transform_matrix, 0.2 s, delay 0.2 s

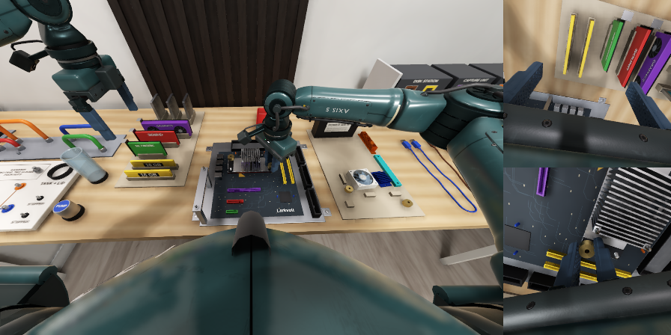R 439 -61 45, 0 0 -100, 82 57 0, 19. L 460 317 192, 0 0 -100, 100 3 0, 110. Base. Head 0 50. Camera 106 0 428, 64 0 -77, 0 -100 0
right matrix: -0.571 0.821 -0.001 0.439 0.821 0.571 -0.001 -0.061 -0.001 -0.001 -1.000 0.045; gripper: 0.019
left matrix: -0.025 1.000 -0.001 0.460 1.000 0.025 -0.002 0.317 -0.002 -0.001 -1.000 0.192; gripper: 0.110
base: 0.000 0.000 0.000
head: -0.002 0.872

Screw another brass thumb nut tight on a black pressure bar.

right matrix: 0.266 0.964 -0.002 0.439 0.964 -0.266 -0.001 -0.060 -0.002 -0.001 -1.000 0.045; gripper: 0.013
left matrix: -0.025 1.000 -0.002 0.460 1.000 0.025 -0.002 0.317 -0.002 -0.002 -1.000 0.191
